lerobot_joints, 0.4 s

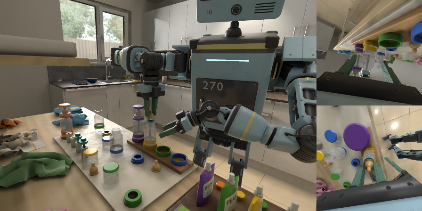R joints 111 58 -97 130 92 -86 1, 351 -235 176, 0 0 -100, -95 32 0, 26. L joints 60 12 -82 114 23 -50 29, 331 -178 102, 28 -81 -51, 95 32 1, 72. Torso joints 490. Base. Camera 907 128 380, -83 -49 -25, -51 86 3
{"right_j1.pos": 110.8, "right_j2.pos": 58.0, "right_j3.pos": -97.3, "right_j4.pos": 130.4, "right_j5.pos": 91.6, "right_j6.pos": -86.2, "right_j7.pos": 0.9, "right_grip.pos": 24, "left_j1.pos": 60.1, "left_j2.pos": 12.4, "left_j3.pos": -82.0, "left_j4.pos": 114.3, "left_j5.pos": 22.7, "left_j6.pos": -49.5, "left_j7.pos": 29.1, "left_grip.pos": 65, "t1.pos": 490.1, "forward.pos": 0.0, "left.pos": 0.0, "turn_left.pos": 0.0}

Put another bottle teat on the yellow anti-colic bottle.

{"right_j1.pos": 109.8, "right_j2.pos": 58.0, "right_j3.pos": -97.9, "right_j4.pos": 130.4, "right_j5.pos": 90.1, "right_j6.pos": -85.4, "right_j7.pos": 1.0, "right_grip.pos": 23, "left_j1.pos": 60.1, "left_j2.pos": 12.4, "left_j3.pos": -82.0, "left_j4.pos": 114.4, "left_j5.pos": 22.7, "left_j6.pos": -49.6, "left_j7.pos": 29.1, "left_grip.pos": 65, "t1.pos": 490.1, "forward.pos": 0.1, "left.pos": 0.0, "turn_left.pos": 0.0}
